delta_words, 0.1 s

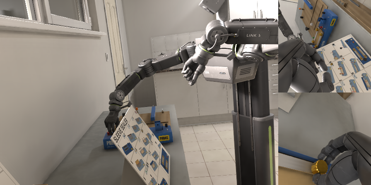R -186 450 1344, 0 100 1, -40 1 -92, 23, tips 12 21 104, 20 57 105, 5 57 105, -8 33 51, -18 33 46. L 162 167 919, -53 82 -22, 9 -21 -97, 0, tips 15 -31 91, 16 -48 92, 6 -37 62, -8 -34 56, -18 -33 50. Base. Camera 535, -2 18 98, 99 13 0

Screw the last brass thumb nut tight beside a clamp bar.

R away 1 ccw 19 close 5t501500500i500496500m500496500r500500504l500500504 L right 0 tipaway 0t500500500i500500500m500500500r500500500l500500500 B500500500
